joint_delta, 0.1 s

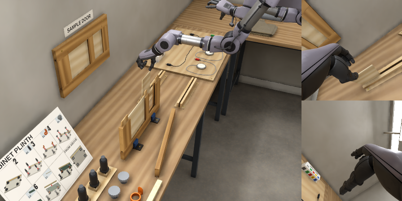R joints -33 4 134 121 30 -150, 391 -295 1224, 57 -59 -57, 76 12 64, 96, tips 15 -12 123, 26 105 124, 5 106 125, -16 106 122, -40 102 103. L joints 20 0 70 1 -48 -3, 615 266 1076, 9 0 -100, -100 4 -9, 30, tips 15 -24 124, 23 -70 125, 5 -69 125, -11 -41 66, -27 -38 59. Torso joints 783. Base. Camera -10 1694 2010, 31 -74 -60, -92 -39 1

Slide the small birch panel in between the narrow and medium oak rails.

R500501500501500500500 L504499458500540499499t500499500i500500500m500500500r500500499l500500500 B500500500
